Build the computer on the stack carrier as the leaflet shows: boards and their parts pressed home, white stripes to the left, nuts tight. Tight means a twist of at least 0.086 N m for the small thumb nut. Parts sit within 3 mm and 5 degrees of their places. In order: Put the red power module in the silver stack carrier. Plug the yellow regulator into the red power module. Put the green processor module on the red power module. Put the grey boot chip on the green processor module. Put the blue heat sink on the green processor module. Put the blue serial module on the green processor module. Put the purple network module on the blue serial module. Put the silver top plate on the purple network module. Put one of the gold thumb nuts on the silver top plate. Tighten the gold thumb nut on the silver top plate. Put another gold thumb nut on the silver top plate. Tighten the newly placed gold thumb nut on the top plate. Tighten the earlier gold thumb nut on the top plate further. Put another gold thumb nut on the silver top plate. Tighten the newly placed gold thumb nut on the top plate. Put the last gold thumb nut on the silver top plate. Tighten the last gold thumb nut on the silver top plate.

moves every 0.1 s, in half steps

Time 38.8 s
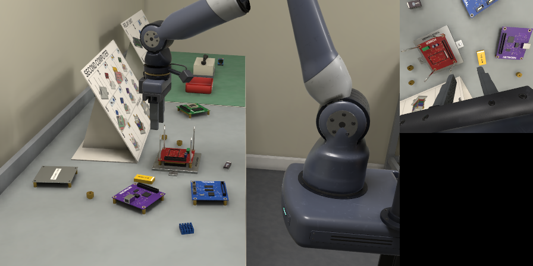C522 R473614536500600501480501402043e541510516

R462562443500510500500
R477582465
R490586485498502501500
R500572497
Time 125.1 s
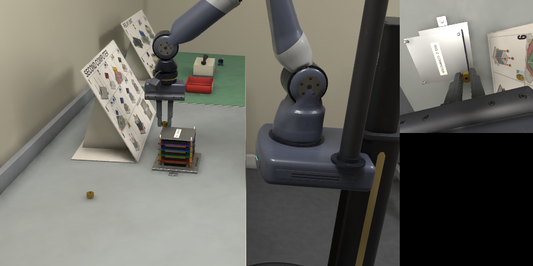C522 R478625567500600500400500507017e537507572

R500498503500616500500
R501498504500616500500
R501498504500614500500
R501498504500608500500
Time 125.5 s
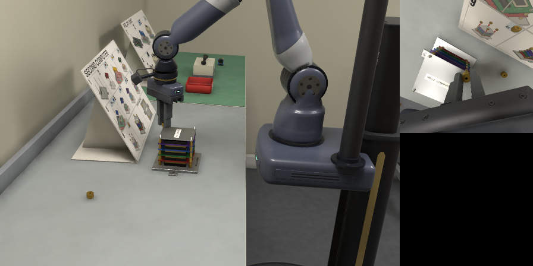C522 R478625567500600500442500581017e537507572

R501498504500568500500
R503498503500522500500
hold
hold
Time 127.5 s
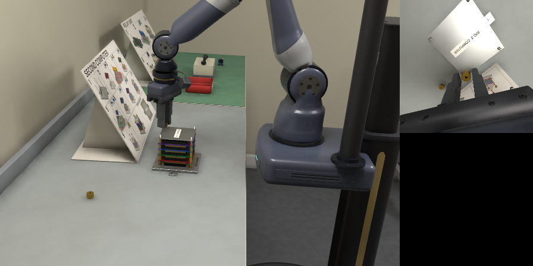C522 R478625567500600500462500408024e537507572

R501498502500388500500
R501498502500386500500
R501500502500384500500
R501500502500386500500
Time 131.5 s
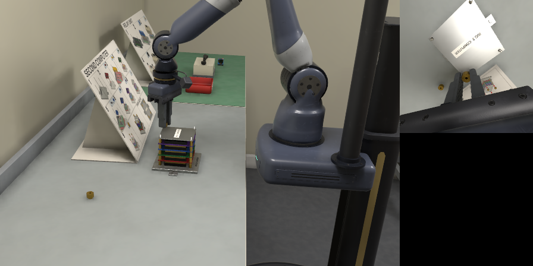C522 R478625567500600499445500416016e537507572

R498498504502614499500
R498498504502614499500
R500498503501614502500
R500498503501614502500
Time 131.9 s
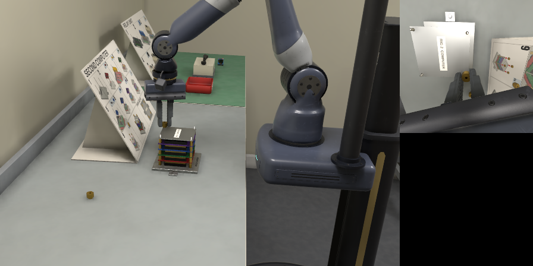C522 R478625567500600499401500488016e537507572

R500498503500614500500
R500498503500614500500
R500498503502614499500
R500498503502614499500
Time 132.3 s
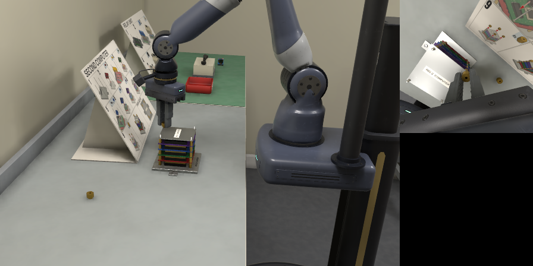C522 R478625567500600500427501568016e537507572

R500498503500606500500
R500498503501566502500
R500498503501524502500
hold
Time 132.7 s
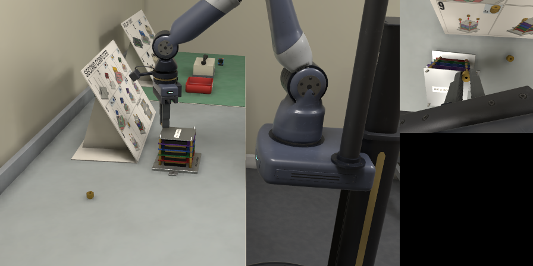C522 R478625567500600500470500595016e537507572

hold
R500498503500492500510
R500498503500484500507
R500498503500482500500
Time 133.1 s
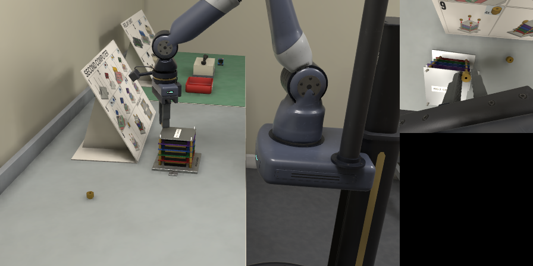C522 R478625568500600500465500594023e537507572

R501500502500476500500
R503500500500440500500
R503498500498404501500
R500498500498388501500
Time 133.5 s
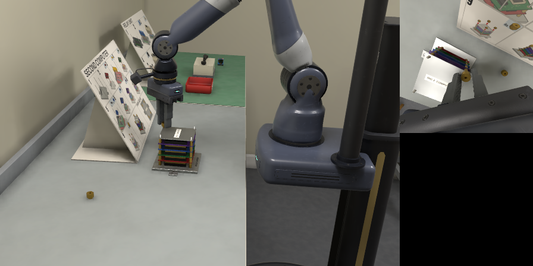C522 R478625568500600500428500570023e537507572

R501500502500384500500
R501500502500382500500
R501498502500384500500
R501498502500380500500
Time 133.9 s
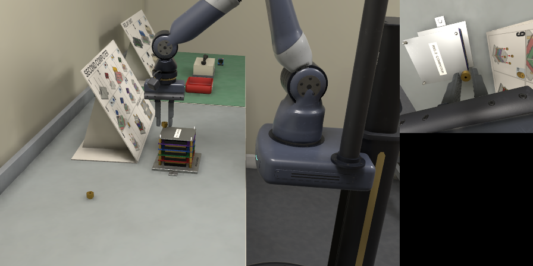C522 R478625568500600500401500488023e537507572

R500500500498382501500
R500500500498384501500
R503500500500384500500
R503498500500382500500
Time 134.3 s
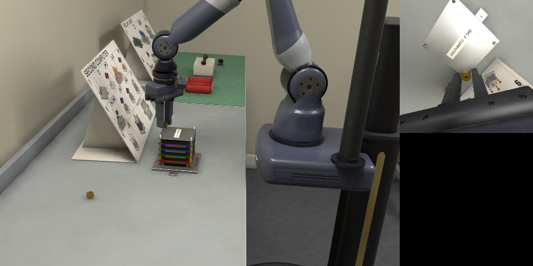C522 R478625567500600500447500415023e537507572

R501498502500382500500
R501498502500382500500
R501500502500382500500
R501500502500382500500
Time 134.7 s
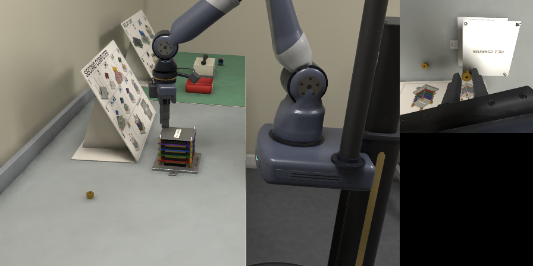C522 R478625568500600500533500406023e537507572

R501500502500382500500
R501498502500382500500
R500498500500380500500
R500498500500382500500
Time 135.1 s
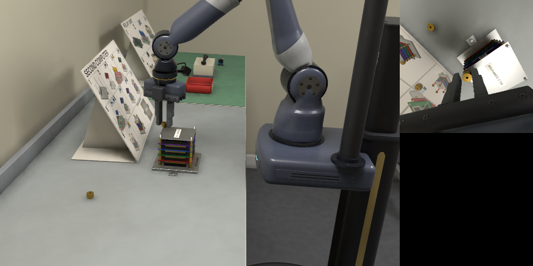C522 R478625568500600500595500468023e537507572

R503500500500384500500
R503500500500384500500
R501500502498382501500
R501498502498382501500
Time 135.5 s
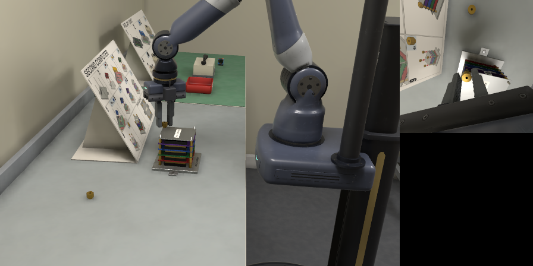C522 R478625567500600500584500554023e537507572

R501498502500392500500
R501500502500434500500
R500500500500476500500
hold
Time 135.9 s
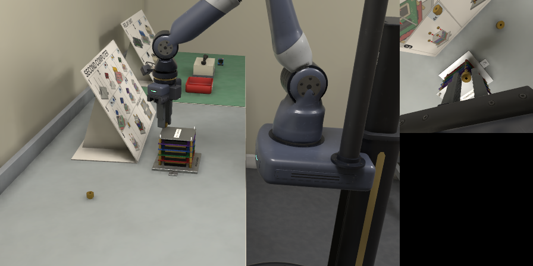C522 R478625568500600500546500589023e537507572

hold
R501498502500508500486
R501498502500514500500
R501500502500516500500
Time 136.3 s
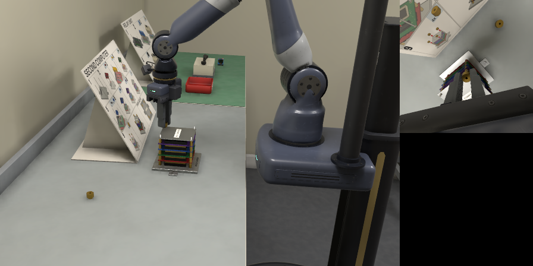C522 R478625567500600500550500587016e537507572

R501500502500524500500
R501500502500560500500
R501500502500596500500
R501500502500612500500
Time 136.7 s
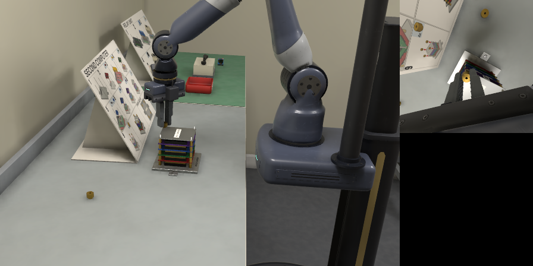C522 R478625568500600500576500565016e537507572

R501500502500618500500
R500500500500620500500
R500500500500618500500
R500500500500618500500
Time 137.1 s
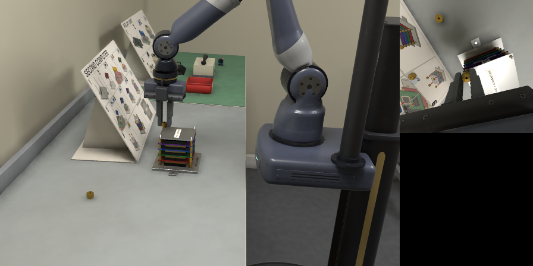C522 R478625568500600500596500470016e537507572

R500500500500616500500
R498500501500618500500
R498500501500616500500
R498500501500616500500
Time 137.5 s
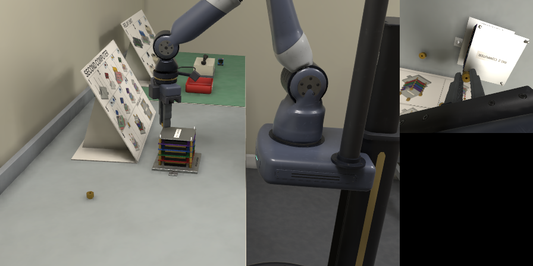C522 R478625567500600500537500407016e537507572

R498500501500616500500
R497500503500618500500
R497500503500620500500
R497498503500620500500
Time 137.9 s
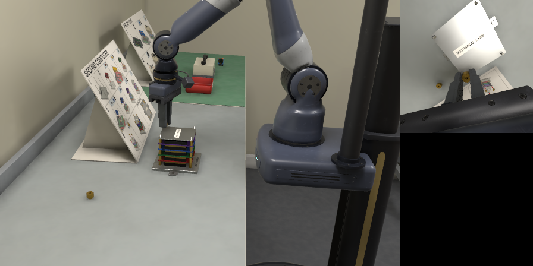C522 R478625567500600500451500413016e537507572

R498498504500616500500
R498498504500616500500
R498498504500618500500
R498498504500618500500
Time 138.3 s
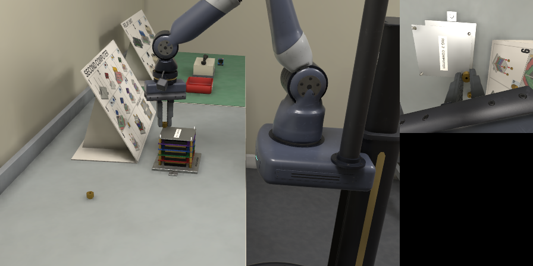C522 R478625567500600499401500484016e537507572

R499498506502616499500
R501498504502618499500
R501498504502616499500
R501498504502618499500
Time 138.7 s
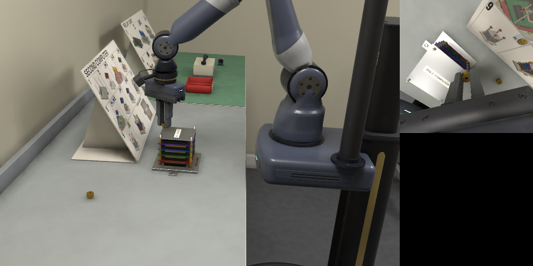C522 R478625567500600499426500567016e537507572

R501498504502610499500
R501498504500568500500
hold
R503498503500504500500
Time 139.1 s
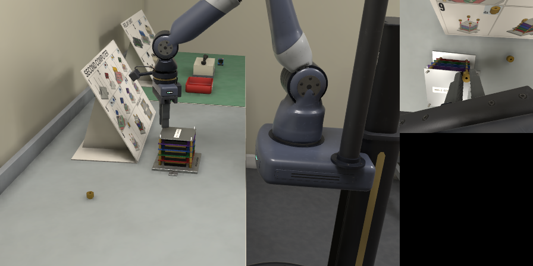C522 R478625567500600500470500595016e537507572

hold
hold
R503498503500492500510
R503498503500484500508
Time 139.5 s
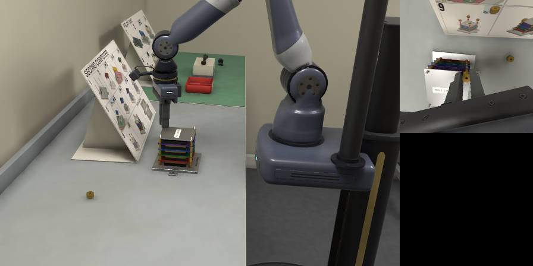C522 R478625567500600500469500595019e537507572

R501498502500482500500
R501500502500476500500
R501500502500440500500
R501500502500402500500
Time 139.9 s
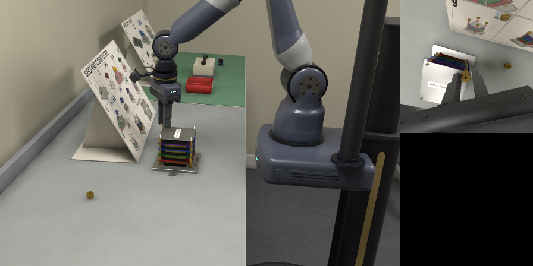C522 R478625568500600500444500583024e537507572

R501498502500386500500
R501498502500384500500
R500498500500382500500
R502500499500382500500
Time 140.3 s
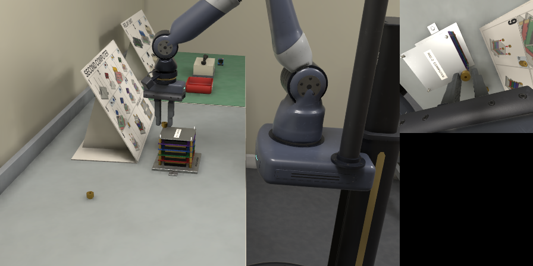C522 R478625568500600500401500510024e537507572

R503500500500382500500
R501500502500382500500
R501498502500382500500
R501498502499380498500
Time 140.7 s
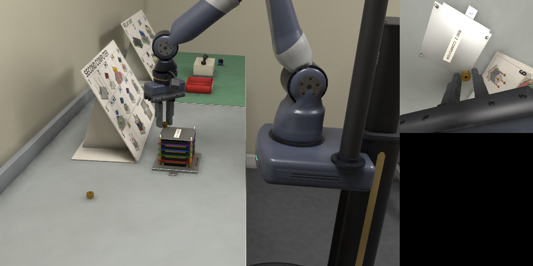C522 R478625568500600500430500428024e537507572

R501500502499384498500
R501500502500382500500
R501498502498384501500
R500498500498384501500
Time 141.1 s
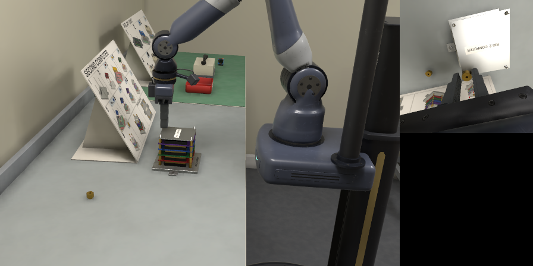C522 R478625568500600500512500401024e537507572

R501500502500382500500
R503500500500380500500
R503498500500384500500
R501498502500384500500
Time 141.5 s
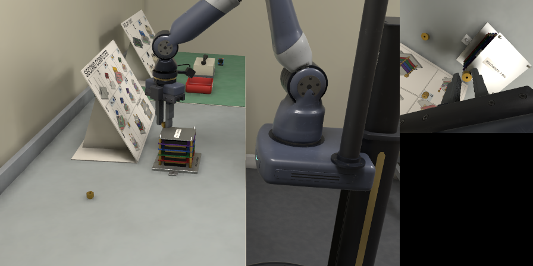C522 R478625568500600500585500447024e537507572

R501500502500382500500
R500500500500382500500
R500500500500384500500
R501498502498382501500
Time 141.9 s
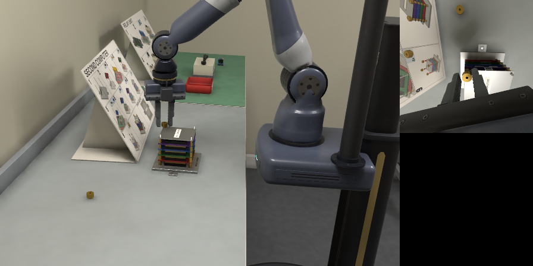C522 R478625567500600500594500534024e537507572

R501498502498384501500
R501498502500390500500
R501500502500432500500
R501500502500478500500
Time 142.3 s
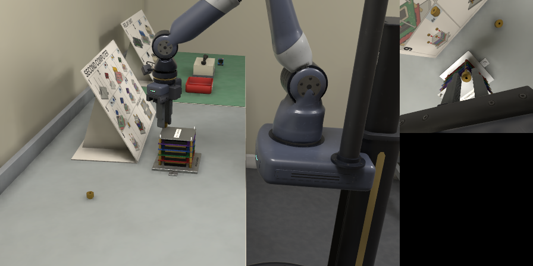C522 R478625568500600500547500588024e537507572

hold
hold
R502498499500506500485
R502498499500514500500
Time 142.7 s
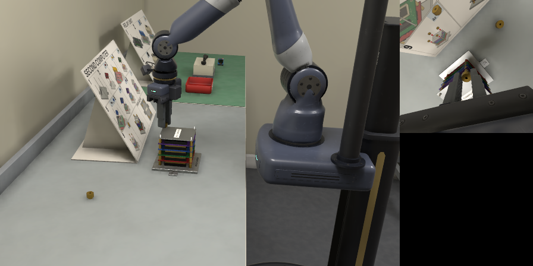C522 R478625567500600500549500587017e537507572

R501500502500516500500
R501500502500522500500
R501500502500558500500
R501500502500594500500
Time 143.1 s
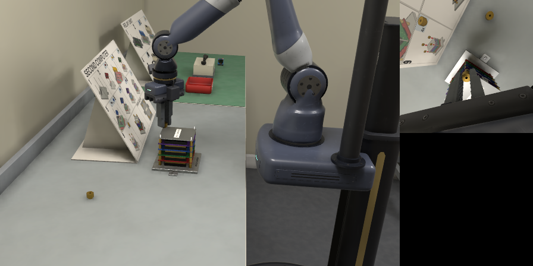C522 R478625568500600500576500565016e537507572

R501500502501610502500
R501500502501612502500
R500500500500612500500
R500500500500614500500
